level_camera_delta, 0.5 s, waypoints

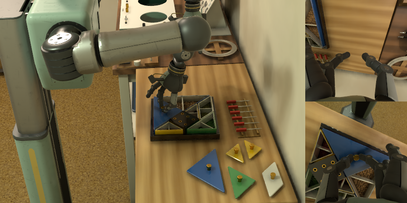R -3 970 1439, -31 95 -3, -45 -12 89, 9, tips 0 -14 144, 23 79 144, 0 13 146, -23 79 144. L 123 882 1739, 0 99 -16, 1 16 99, 29, tips 0 24 145, 23 -103 129, 0 -23 146, -23 -97 134. Camera 1036, -2 55 84, 100 4 0

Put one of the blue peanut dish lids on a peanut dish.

R500501500500500500503t500499500i500500500m500501500r500500500 L500500500500500500501t500500500i500501501m500500500r500496496
